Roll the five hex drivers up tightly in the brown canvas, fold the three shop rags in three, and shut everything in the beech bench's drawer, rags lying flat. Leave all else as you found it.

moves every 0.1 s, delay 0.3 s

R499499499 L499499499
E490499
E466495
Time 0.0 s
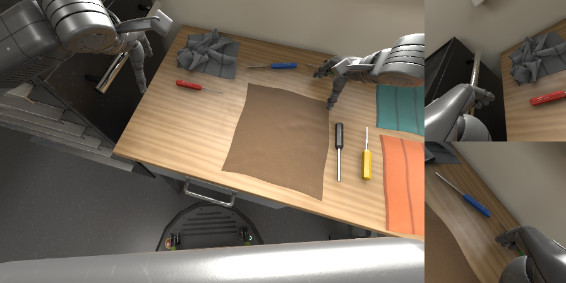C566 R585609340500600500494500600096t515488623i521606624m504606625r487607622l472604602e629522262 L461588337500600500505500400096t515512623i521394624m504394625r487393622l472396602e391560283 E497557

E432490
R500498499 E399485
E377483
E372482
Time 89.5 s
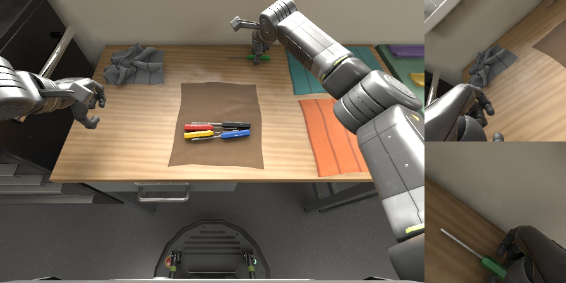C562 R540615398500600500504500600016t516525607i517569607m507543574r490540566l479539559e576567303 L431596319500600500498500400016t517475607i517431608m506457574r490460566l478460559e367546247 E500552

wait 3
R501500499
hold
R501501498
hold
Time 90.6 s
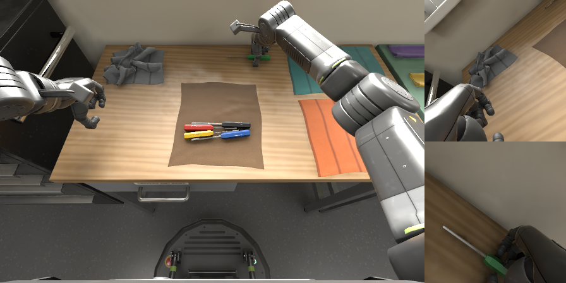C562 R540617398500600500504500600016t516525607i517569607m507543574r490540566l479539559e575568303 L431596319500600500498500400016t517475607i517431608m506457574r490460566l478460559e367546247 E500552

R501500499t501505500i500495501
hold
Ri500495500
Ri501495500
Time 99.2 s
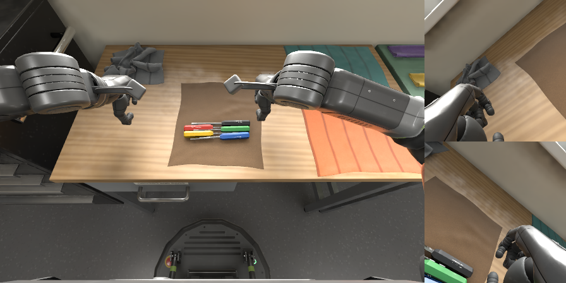C562 R533600328500600500503500600012t517528606i518567608m506543574r490540566l478540559e608571286 L455598324500600500497500400016t517475607i517431608m506457574r490460566l478460559e379546273 E500552

L529501505e524501523
L519500502e517501515
L512500500e510501509
hold
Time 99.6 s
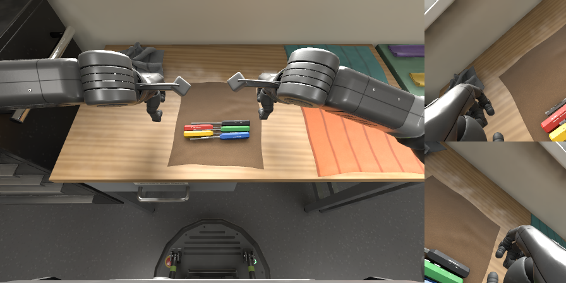C562 R534600328499600500503500600012t517528606i518567608m506543574r490540566l479539560e608571285 L471599327499600500497500400016t517475607i517431608m506457574r490460566l478460559e392546287 E500552

L501499500
hold
hold
hold
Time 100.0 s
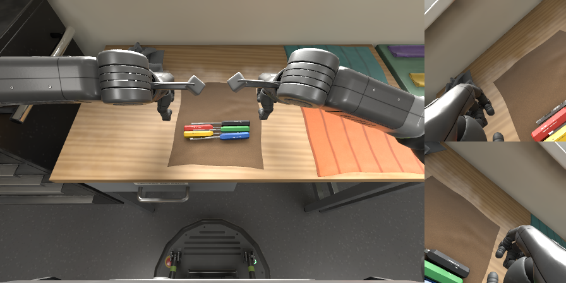C562 R534600328499600500503500600012t517528606i518567608m506543574r490540566l479539560e608571285 L474599328499600500496500400016t517475607i517431608m506457574r490460566l478460559e395546289 E500552

hold
hold
R499499499
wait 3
R500494499e497503499 L500495499e499507498
R500486498501500500500e494504495 L500486499501500500500e499514495
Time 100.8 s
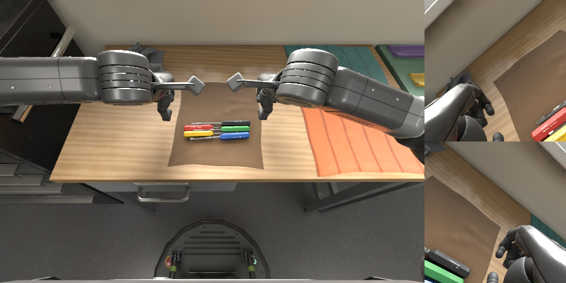C562 R533600328499600500503500600012t517528606i518567608m506543574r490540566l479539560e608571286 L474600328500600500496500400016t517475607i517431608m506457574r490460566l478460559e395546289 E500552

R500478498e491501491 L499478499e501514492
R500473498e489496491 L499473498e503509491
R500472499e488494492 L500472498e505506491
R500476500e490492492 L500476499e506502492
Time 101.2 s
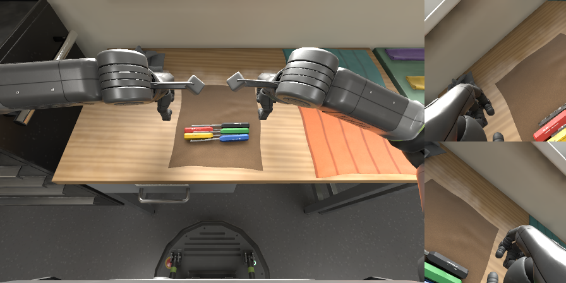C561 R534599330499600500503500600012t517528606i518567608m506543574r490540566l479539560e606577286 L474599330500600501496501400016t517475607i517431608m506457574r490460566l478460559e395555290 E500552

R500480500e491491491 L500480500e506500492
R500481500e491493491 L500481500e507502491
R500484499e490495490 L501484500e508505491
R500491499500500500500e490502490 Le509511491
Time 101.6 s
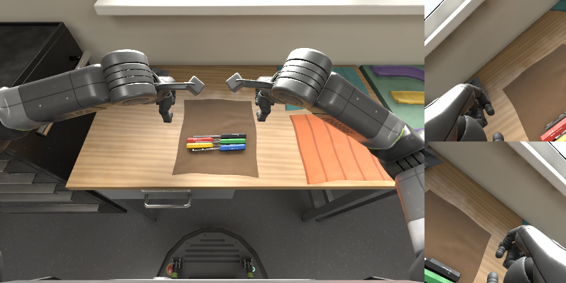C558 R533600336499600500503500600012t517528606i518567608m506543574r490540566l479539560e601584288 L473600336500600501496501400016t517475607i517431608m506457574r490460566l478460559e397567292 E500552

R500498499e492506493 L500498499500500500500e506513494
hold
R500499500 L500499500500500500500
hold
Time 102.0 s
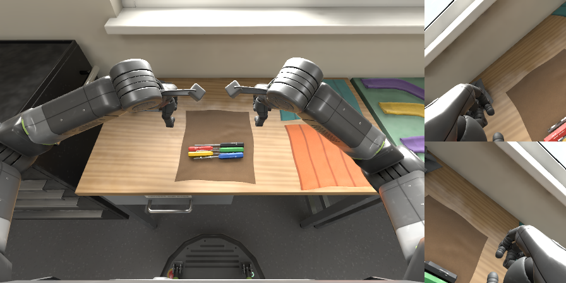C556 R533604340499600500503500600012t517528606i518567608m506543574r490540566l479539560e598592288 L474603339500600501496501400016t517475607i517431608m506457574r490460566l478460559e400578292 E500552

R500498499500500500500 L500498499
B495500500
B482498501
B466497501
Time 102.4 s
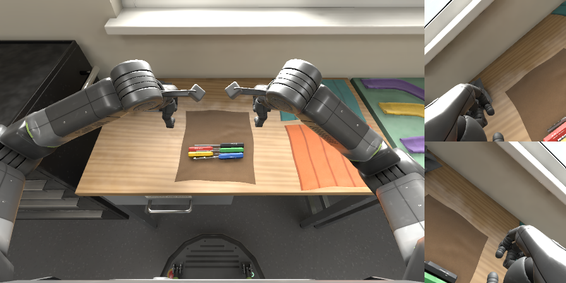C556 R533603340499600500503500600012t517528606i518567608m506543574r490540566l479539560e598592288 L474603339500600500496500400016t517475607i517431608m506457574r490460566l478460559e400578292 E500552

B455496501
B452495501
B459496502
B473497501
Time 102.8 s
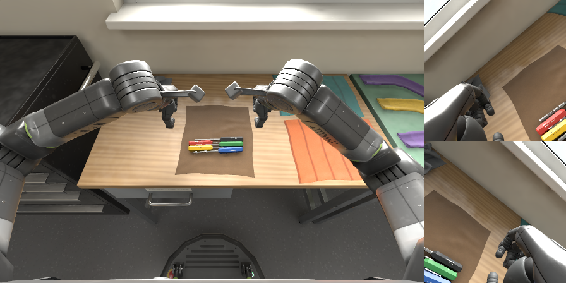C557 R533604338499600499503501600012t517528606i518567608m506543574r490540566l479539560e598592288 L473603338500600500496500400016t517475607i517431608m506457574r490460566l478460559e400578292 E500552

hold
hold
hold
hold
